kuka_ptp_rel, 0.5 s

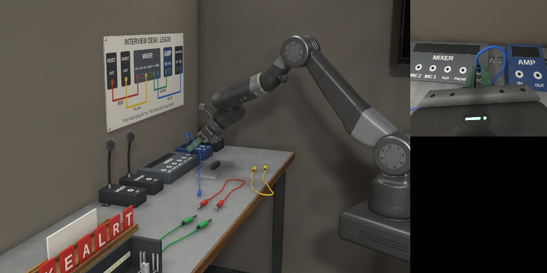R joints -9 56 58 39 28 -53, 815 142 871, 60 40 -70, 56 -83 0, 11. Torso joints 395. Base. Camera -569 1371 1342, 71 -67 -22, -68 -73 0

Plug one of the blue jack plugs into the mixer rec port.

PTP_REL {A1 -0.02, A2 0.38, A3 0.16, A4 0.56, A5 -0.42, A6 -0.63}
GRIP(0.5)
